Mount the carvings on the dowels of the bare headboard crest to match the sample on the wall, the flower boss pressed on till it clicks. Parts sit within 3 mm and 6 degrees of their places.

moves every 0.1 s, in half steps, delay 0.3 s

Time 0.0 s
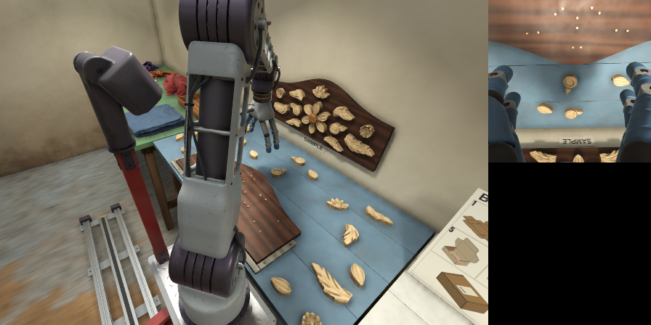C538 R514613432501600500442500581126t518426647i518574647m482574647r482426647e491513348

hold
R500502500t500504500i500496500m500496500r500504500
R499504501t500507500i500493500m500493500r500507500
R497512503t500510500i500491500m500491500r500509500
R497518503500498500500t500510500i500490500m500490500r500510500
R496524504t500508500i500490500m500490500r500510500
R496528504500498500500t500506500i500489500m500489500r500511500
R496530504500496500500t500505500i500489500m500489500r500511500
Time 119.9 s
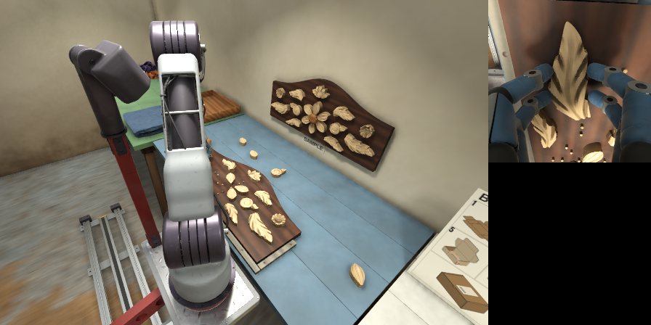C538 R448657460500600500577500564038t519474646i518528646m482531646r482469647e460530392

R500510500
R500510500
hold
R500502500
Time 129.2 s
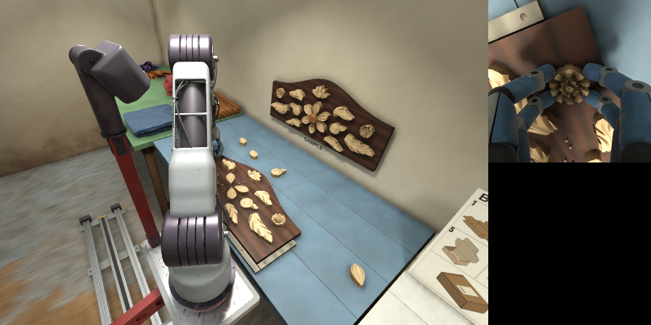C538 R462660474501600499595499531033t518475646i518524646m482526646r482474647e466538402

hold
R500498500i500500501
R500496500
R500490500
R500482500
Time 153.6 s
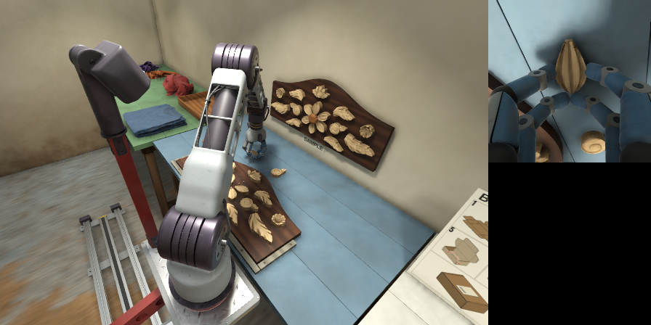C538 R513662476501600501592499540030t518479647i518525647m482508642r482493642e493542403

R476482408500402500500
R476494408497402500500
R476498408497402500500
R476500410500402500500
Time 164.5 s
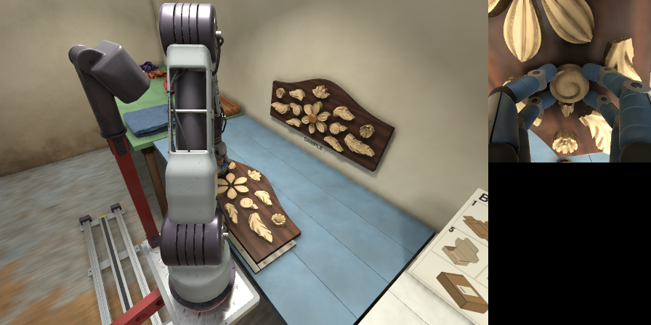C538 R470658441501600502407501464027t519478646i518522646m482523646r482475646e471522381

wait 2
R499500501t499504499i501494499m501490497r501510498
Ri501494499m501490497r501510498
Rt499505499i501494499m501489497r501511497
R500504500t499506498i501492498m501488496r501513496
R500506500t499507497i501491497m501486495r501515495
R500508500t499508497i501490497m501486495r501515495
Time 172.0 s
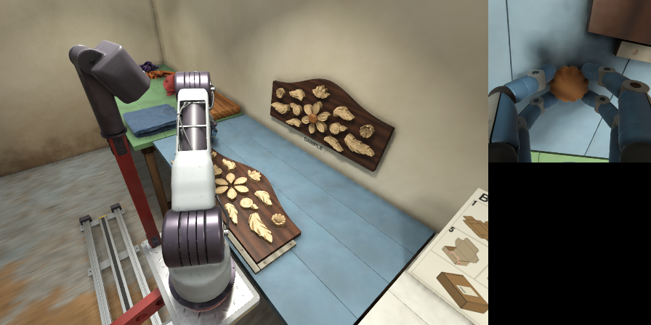C538 R451662508501600501433501426028t519477646i518522646m482522646r482477646e461565421

hold
hold
hold
R504490487
R510474471
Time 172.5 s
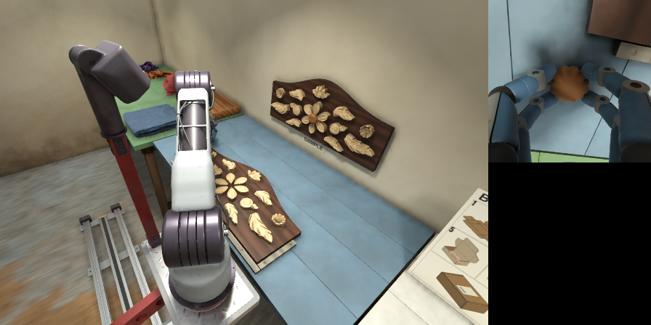C538 R452661508501600501433501426028t519478646i518522646m482522646r482477646e461564420

R522454444500504500500
R532444421500506500500
R540442401500506500500
R546454388500506500500
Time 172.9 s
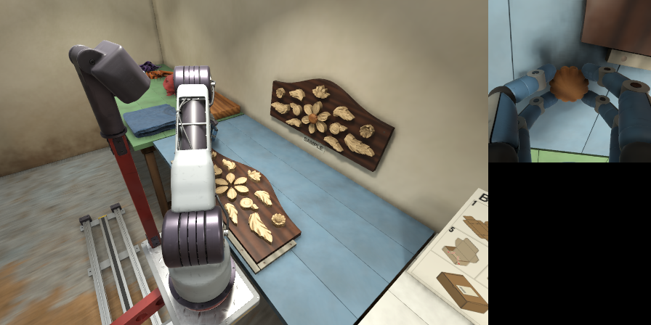C538 R453658504501600501433501426028t519478646i518522646m482522646r482477646e461560418

R547472380499508499500
R547490380497508500500
R546498382497508500500
R546498382499508499500
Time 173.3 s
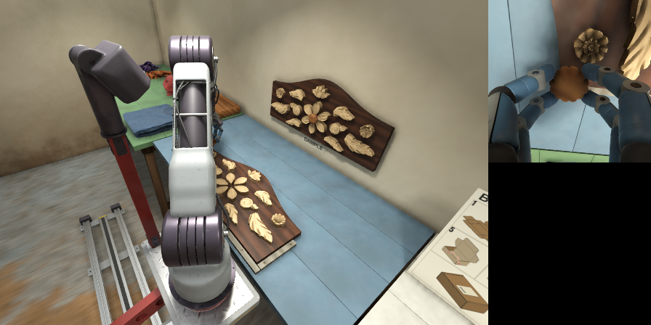C538 R462647482501600502429502429028t519478646i518522646m482522646r482477646e466539402

R546498382499508499500i501490497r501512496
R546500382497506500500
R546500382497506500500
R546500385499508499500
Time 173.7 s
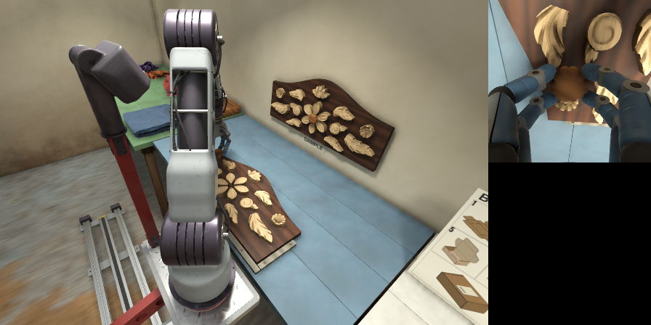C538 R472647456501600501425502434028t519478646i518522646m482522646r482477646e471525386

R542500395499508499500
R534502409499506499500
R524516435
R515528463
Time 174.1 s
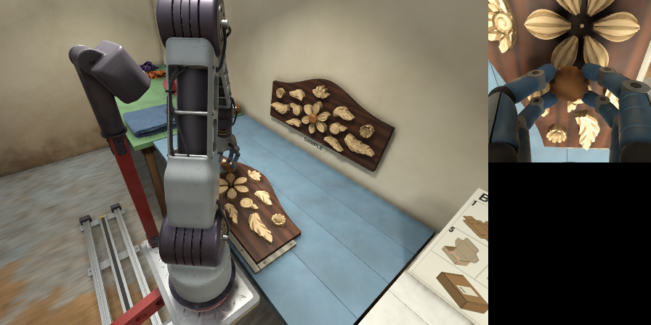C538 R482647432501600501422501438028t519478646i518522646m482522646r482478646e475516369

R508532483
R503526494
R500516500
R499506501500502500500
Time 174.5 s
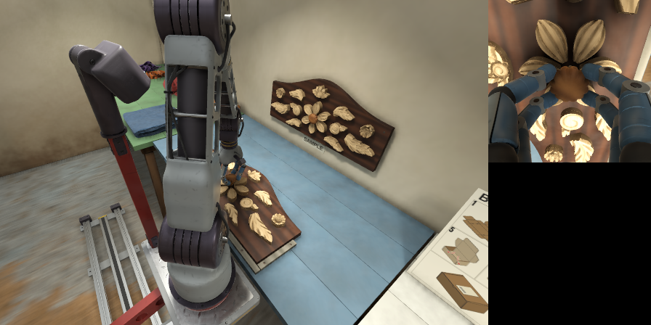C538 R487651420501600501420501439028t519478646i518522646m482522646r482478646e477513362

hold
hold
hold
R500504500501500501500t499508497i501490497m501489496r501511496
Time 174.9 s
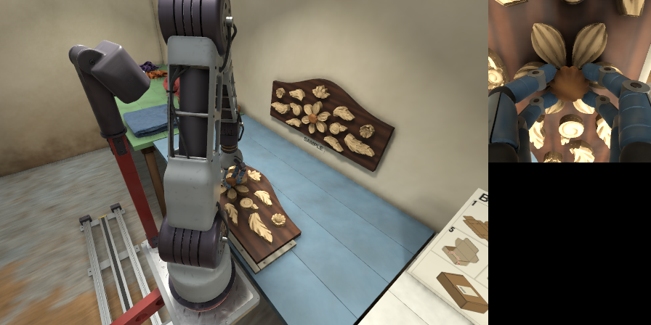C538 R487654419501600500420501440028t519478646i518522646m482522646r482478646e478514365

R501508501i501490497m501489496r501511496
R503508500500500503500i501490497m501489496r501511496
R500506500i501490497m501488497r501511497
R500506500i501490497m501488497r501511497
R500506500i501489497m501488497r501511497
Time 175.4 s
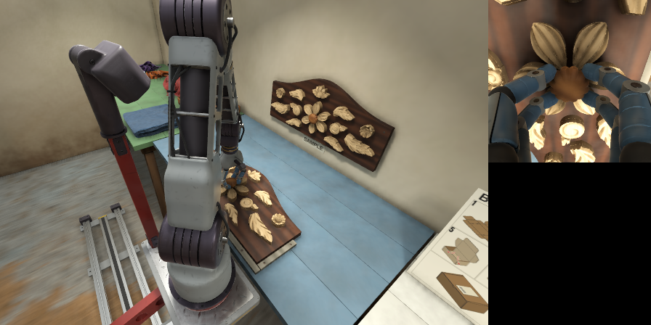C538 R487655420501600501420501440028t519478646i518522646m482522646r482478645e478514366

R500504500i501489497m501488496r501511497
R500504500i501489497m501488496r501511497
Ri501489497m501488496r501511497
Ri501489497m501488497r501511497
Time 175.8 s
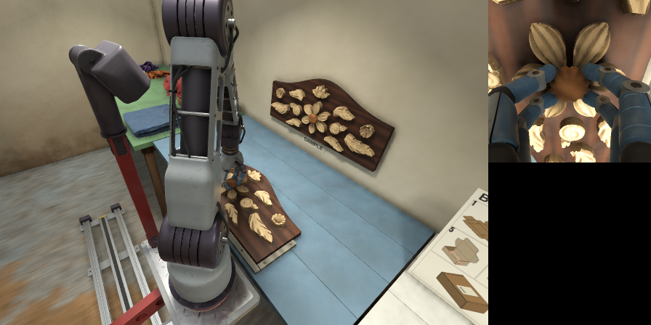C538 R487656419500600501420500440028t519478646i518522646m482522646r482478646e479515367

Ri502490497m502488497r501511497
Ri502490497m502488496r502511497
Rt499506498i501492498m501491497r501508498
Rt500502499i500497499m500497499r500503499
Rt500499500i500501500m500501500r500499500
hold
Rt500499500i500501500m500501500
Ri500501500m500501500r500499500
Rt500497500i500503500m500503500r500497500
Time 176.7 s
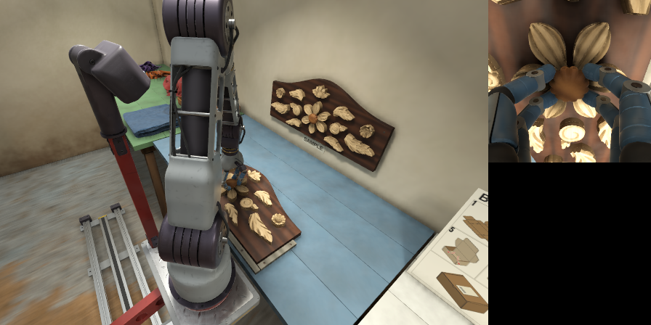C538 R487656420500600501420500440030t519476646i518523646m482523646r482476646e479515368

Rt500496500i500505500m500504500r500496500
Ri500505500m500505500
Rt500499500i500504500r500499500
Rt500501500m500503500
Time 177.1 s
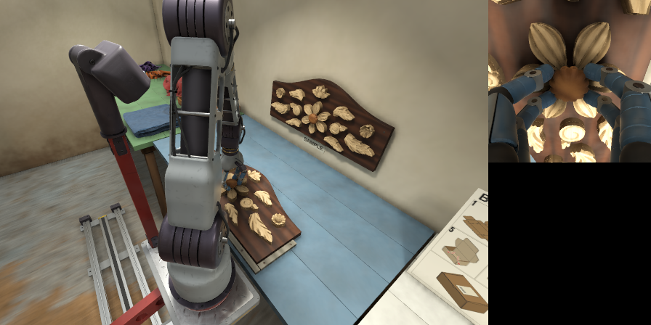C538 R487656420500600501420500440034t519474646i518525646m482525646r482474646e479515368

hold
R500498500
R500494500i500501501m500499500
R500490500t500499500m500499500
R500492500
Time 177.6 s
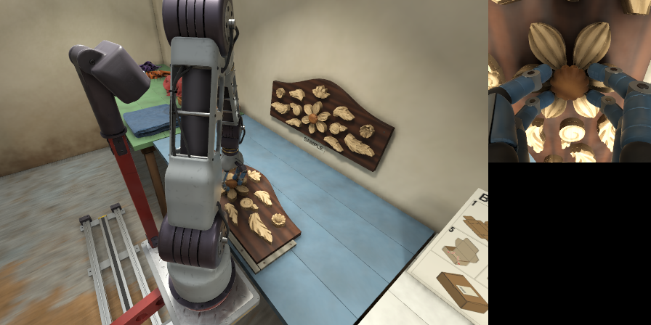C538 R487656419500600501420500440040t519473646i518529646m482529646r482472646e479515368

R500498500499500499500i500499500r500499500
R500500500
Rt500501501i500498500r500501501
Rt500504501i500495500m500496501r500504501
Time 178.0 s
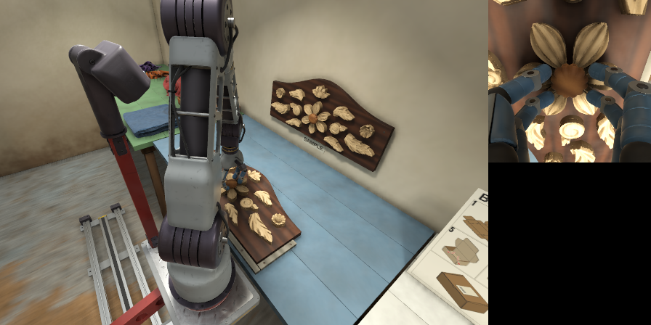C538 R487655419500600501420501440041t519472646i518530647m482529646r482472646e478515366

Rt500508500i500492500m500492500r500508500
Rt500510500i500490500m500489500r500510500
Rt500506500i500489500m500489500r500507500
Rt499500500i500498500m500495500r500502500
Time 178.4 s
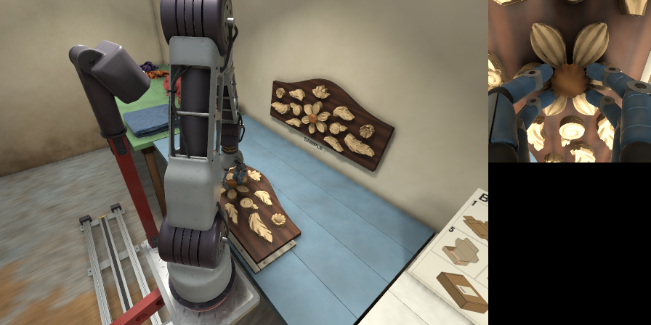C538 R487655419500600500420501440036t519475647i518526647m482527647r482474647e478515366

Rt500502499i500498499m500498499r500502499
Rt500506498i500493497m500493497r500508497
Rt500508498i500491497m500491497r500510497
Rt500507498i500490497m500490497r500511497
R500504500t500507498i500489496m500489496r500512496
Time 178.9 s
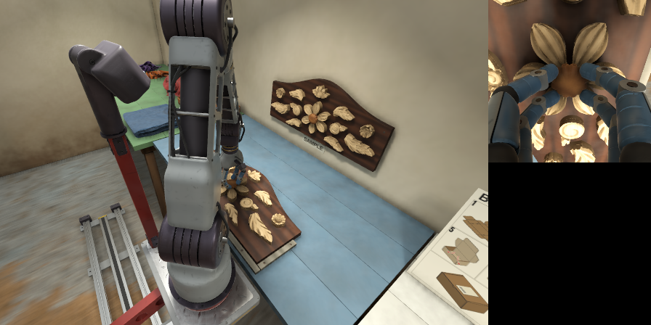C538 R487655419500600500420501440024t518480647i518520647m482520647r482479647e478515366

Ri500487496m500487496r500513496
Rt499508497i500486495m500486495r500515495
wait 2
R500508500500498500500
R500512500500496500500
R501518499
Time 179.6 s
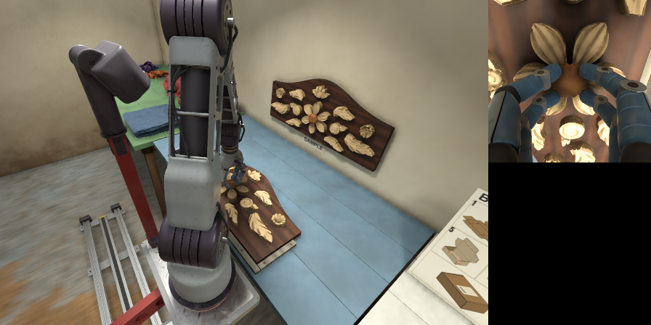C538 R487655419500600500420501440020t519484646i518519647m482520647r482480647e478515366

R501522499500498500500
R500522500
R500522500
R501518499
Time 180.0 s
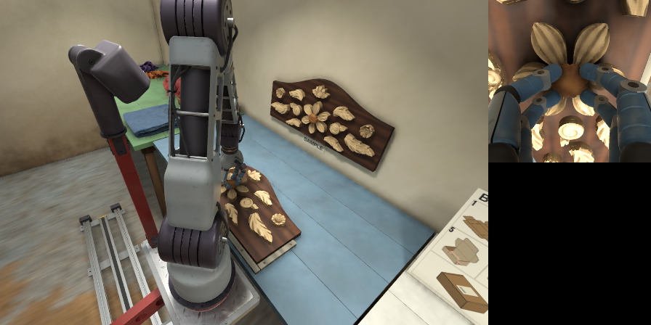C538 R487655419500600501421501439020t519484646i518520647m482521647r482481646e478515367

R501514499
R501508499
R500502500
R500500500
R500498500
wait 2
Rt499506498i500487496m500487496r500512496
Rt499498500i500496498m500496498r500504498
Rt499490501i500505500m500505500r500494500
Rt499487501i500509500m500508500r500491500
Rt500488500i500510500m500509500r500490500
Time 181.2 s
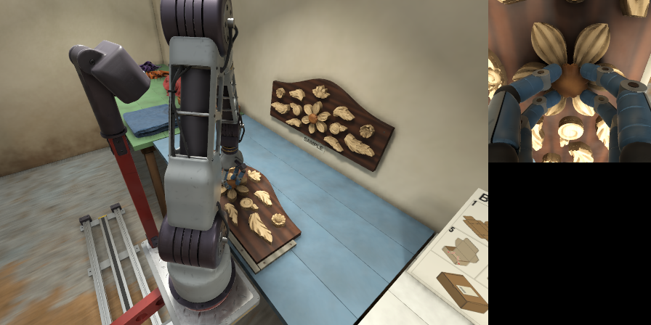C538 R487655419501600500421501438020t519484646i518520647m482521647r482480647e478515366

Rt500495500i500506500m500505500r500494500
Rt500499500i500502500r500498500
hold
hold
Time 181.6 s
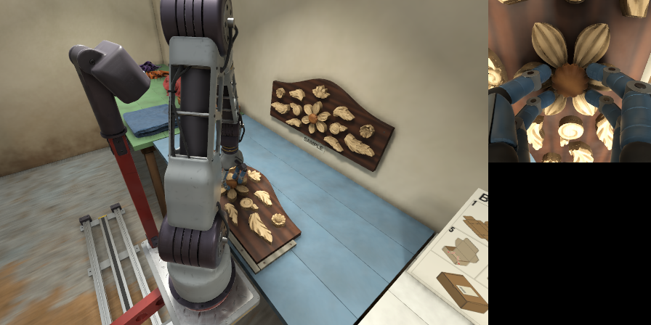C538 R487655419501600500421501438042t518471646i518528647m482528647r482472646e478515366

hold
R500494500
R500484500
R504468498t500496500i500504500m500504500r500496500
R513454498501504501500t500493500i500507500m500508500r500493500
R531444496500510500500t500492500i500509500m500509500r500491500
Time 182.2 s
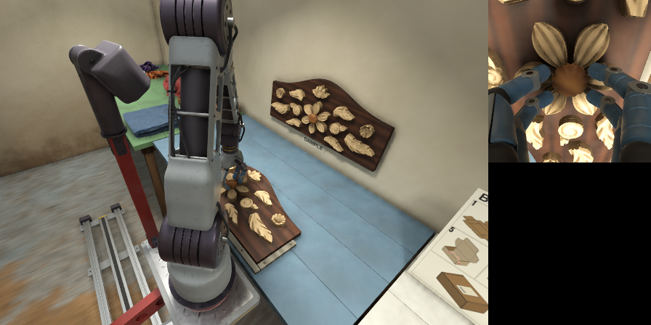C538 R487654419501600500421501438042t518471646i518529647m482529647r482471646e478514366

R555442491500516500500i500506500
R581442485500522500500
R603442483500528500500
R612442481499530501500
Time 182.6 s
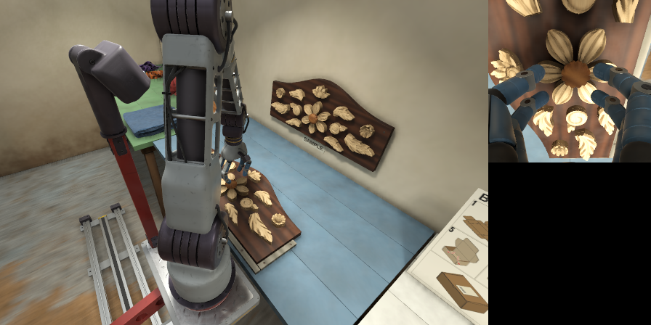C538 R492644419500600501418501442057t518463646i518536647m482536647r482464647e478512358

R618442481499532499500
R618446481499532499500
R618452481499532499500
R612464481499530499500
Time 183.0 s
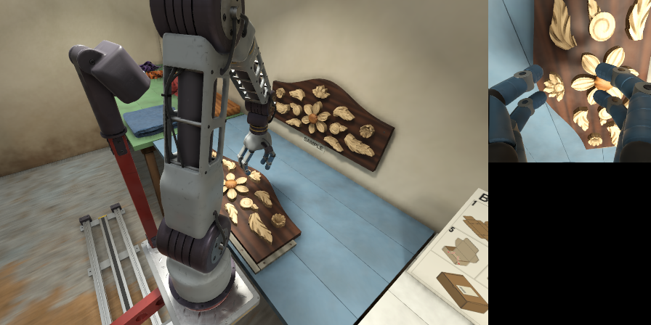C538 R514631415499600501408500460060t518462646i518538647m482538646r482462646e482509349

R600482483499528499500
R579494488499522499500
R553500492499514499500
R527500495499508499500
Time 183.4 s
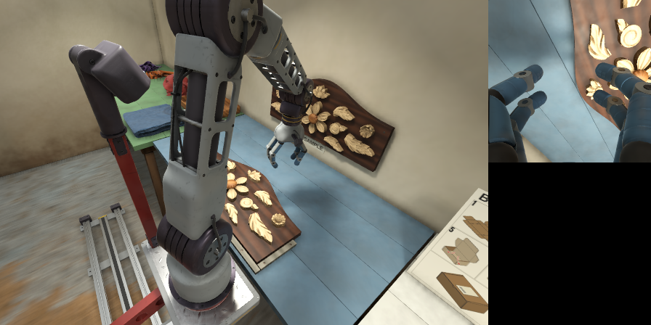C538 R538622411500600501402500482060t518462646i518538647m482538646r482462646e487510347

R510502498
hold
R500500500
hold
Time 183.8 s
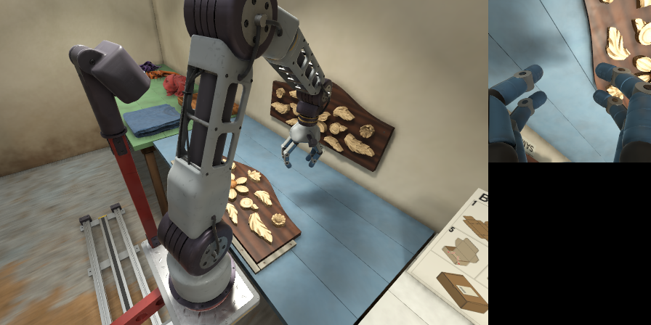C538 R548622409500600500400500492060t518462646i518538647m482538646r482462646e493511349

hold
hold
hold
hold
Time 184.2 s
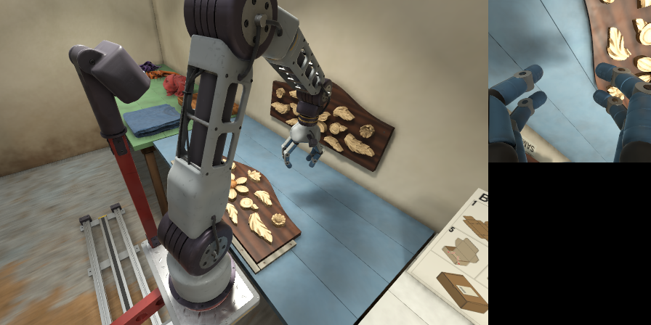C538 R548622409500600500400500492060t518462646i518538647m482538646r482462646e493511349

hold
hold
hold
hold
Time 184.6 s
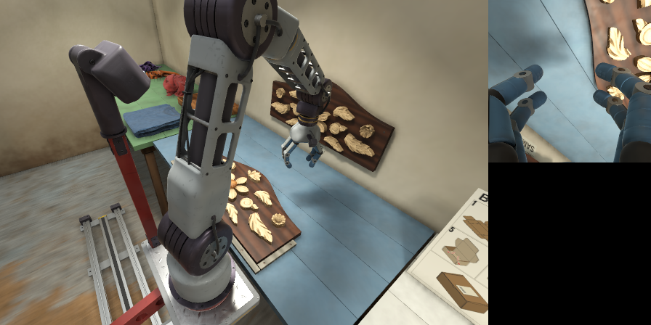C538 R548622409500600500400500492060t518462646i518538647m482538646r482462646e493511349

hold
hold
hold
hold
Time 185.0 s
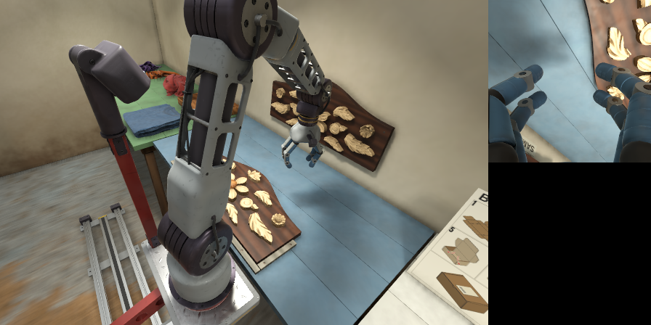C538 R548622409500600500400500492060t518462646i518538647m482538646r482462646e493511349

done
